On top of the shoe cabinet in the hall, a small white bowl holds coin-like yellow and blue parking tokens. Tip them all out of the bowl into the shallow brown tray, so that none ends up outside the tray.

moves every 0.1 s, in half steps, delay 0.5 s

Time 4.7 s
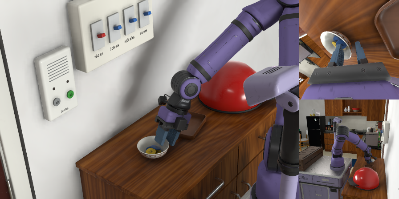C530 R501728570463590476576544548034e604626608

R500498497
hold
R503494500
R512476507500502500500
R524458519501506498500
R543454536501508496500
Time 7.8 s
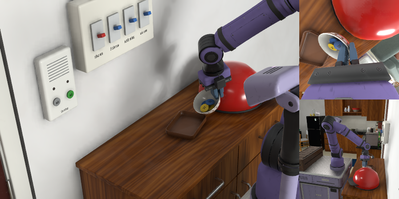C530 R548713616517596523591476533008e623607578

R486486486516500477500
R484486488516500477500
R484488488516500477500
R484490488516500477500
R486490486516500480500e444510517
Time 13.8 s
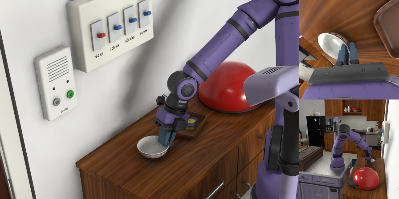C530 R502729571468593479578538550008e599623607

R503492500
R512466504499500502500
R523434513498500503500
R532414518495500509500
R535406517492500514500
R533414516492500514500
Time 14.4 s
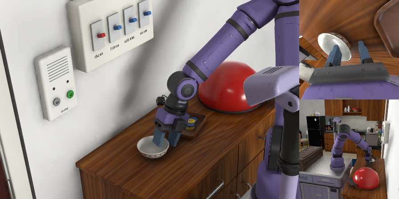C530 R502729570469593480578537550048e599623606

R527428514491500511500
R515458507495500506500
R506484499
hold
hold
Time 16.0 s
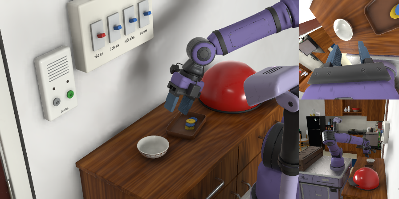C530 R511702577458587473573550546048e632633604

hold
hold
hold
hold
hold
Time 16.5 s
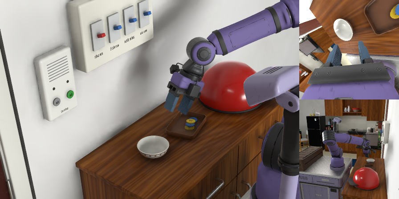C530 R511702577458587473573550546048e632633604

done
